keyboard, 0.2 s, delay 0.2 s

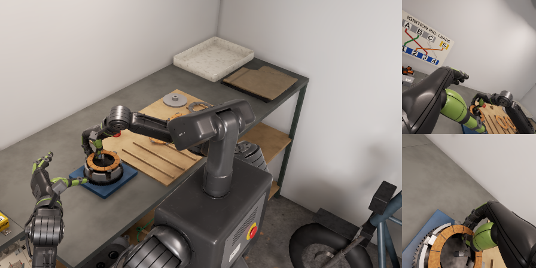R -290 1028 1273, -3 100 1, -84 -3 54, 9, tips 14 35 124, 23 58 125, 6 59 125, -10 43 56, -22 42 51. L -283 803 928, 39 24 89, 87 24 -44, 96, tips 15 12 123, 21 -106 124, 4 -106 125, -13 -107 122, -28 -104 102. Base. Camera 1107, 5 58 81, 100 -9 0

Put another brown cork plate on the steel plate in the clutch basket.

R> s1 i1 e1 x9
